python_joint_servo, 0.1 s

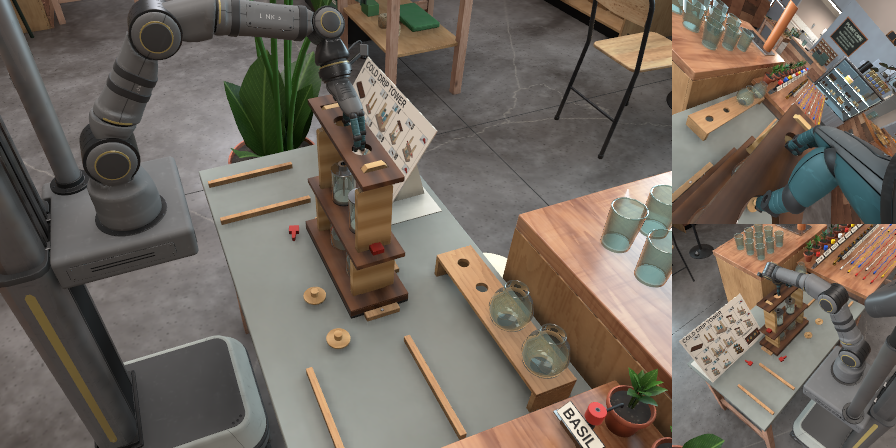R joints -2 25 -6 79 -33 75 97, 527 -111 367, 3 4 -100, 0 -100 -4, 59, tips 13 6 105, 17 78 107, 3 77 105. Torso joints 576. Base. Camera 173 -1024 1011, 24 70 -67, 94 -34 -3
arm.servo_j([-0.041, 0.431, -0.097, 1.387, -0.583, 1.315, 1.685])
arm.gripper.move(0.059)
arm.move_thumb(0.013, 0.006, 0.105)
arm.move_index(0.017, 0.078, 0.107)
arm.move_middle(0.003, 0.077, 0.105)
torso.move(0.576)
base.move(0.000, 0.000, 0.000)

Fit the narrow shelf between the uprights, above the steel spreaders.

arm.servo_j([-0.055, 0.439, -0.107, 1.422, -0.617, 1.283, 1.724])
arm.gripper.move(0.044)
arm.move_thumb(0.014, 0.039, 0.098)
arm.move_index(0.019, 0.064, 0.108)
arm.move_middle(0.002, 0.060, 0.103)
